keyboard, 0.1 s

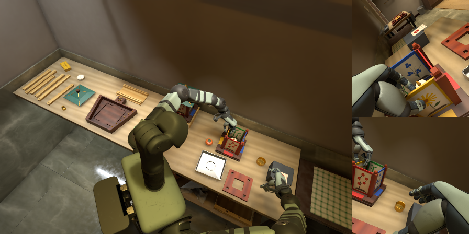R 473 973 391, -29 86 41, 59 -18 79, 81, tips 12 -10 103, 18 85 105, 4 90 105, -10 90 102. L 355 1059 716, -6 98 -21, -95 1 32, 11, tips 13 -23 104, 13 -56 105, 6 -36 62, -8 -34 55. Base. Camera 1204, 3 79 61, 100 -3 0

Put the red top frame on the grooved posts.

R> a5 f8 s1 k1 q1 l1 x13 thumb 0 4 0 index 0 -4 0 middle 0 -3 0 ring 0 -3 0 L> r8 x1
